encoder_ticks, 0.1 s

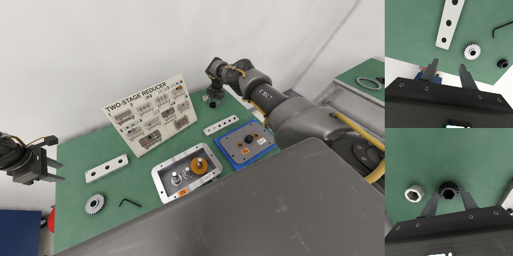R joints 80 18 -132 25 -57 35 -6, 662 -414 28, 0 0 -100, -89 -46 0, 52. L joints 109 57 -118 121 -74 3 75, 430 379 182, 0 0 -100, -98 -22 0, 51. Torso joints 802. Base. Camera 116 -27 666, 53 -22 -82, -38 -92 0
2962,2252,544,2334,1394,2442,1980,52,3288,2692,706,3429,1202,2078,2903,51,802,0,0,2048

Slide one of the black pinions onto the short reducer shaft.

2962,2251,542,2332,1395,2445,1981,12,3288,2692,706,3429,1202,2078,2904,51,802,0,0,2048
